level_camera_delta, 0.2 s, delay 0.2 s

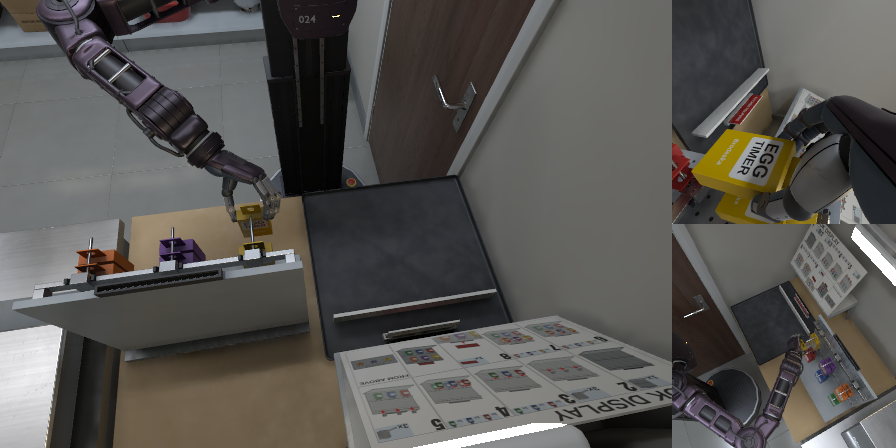R -123 587 323, 12 74 -66, 98 0 17, 48, tips 13 9 105, 18 70 105, 3 70 106, -10 63 102, -23 65 92. Base. Camera 1768, 3 89 46, 100 -4 0

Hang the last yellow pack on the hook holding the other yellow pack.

R500500497498501499485t501521497i500488498m500492499r500500500l500500500 B500500500
